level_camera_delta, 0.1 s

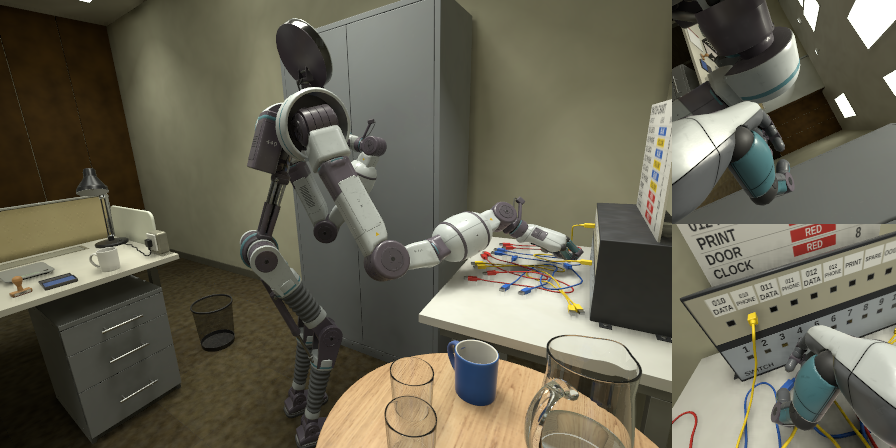R 742 428 1061, 65 70 29, 41 0 -91, 18, tips 24 31 133, 25 85 136, 9 54 93. L -4 -25 1619, -23 -18 96, 97 -1 24, 7, tips 24 -39 133, 26 -78 136, 9 -54 93. Base. Camera 1251, -2 24 97, 100 7 0

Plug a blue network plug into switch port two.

R510523496500500498501t500500500i500500500m500500499 L500500501500500500499t500500500i500500499m500500499 B500500500
